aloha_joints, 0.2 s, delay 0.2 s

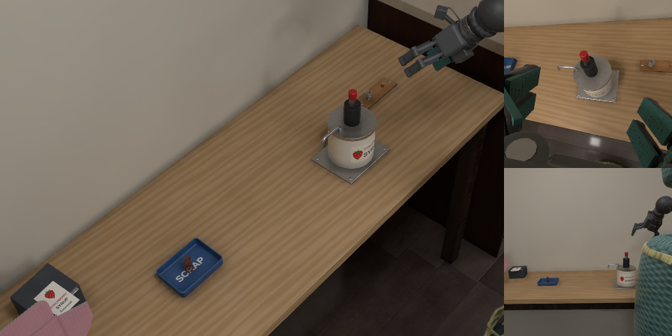R joints 154 56 61 137 93 70 110, 560 -170 347, 66 8 -75, -36 -84 -40, 111. Torso joints 504. Base. Camera 272 1220 1502, 33 -60 -73, -91 -41 -7
[2.695, 0.970, 1.064, 2.397, 1.616, 1.216, 1.925, 0.99, 0.504, 0.000, 0.000, 0.000]

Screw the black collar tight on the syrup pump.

done
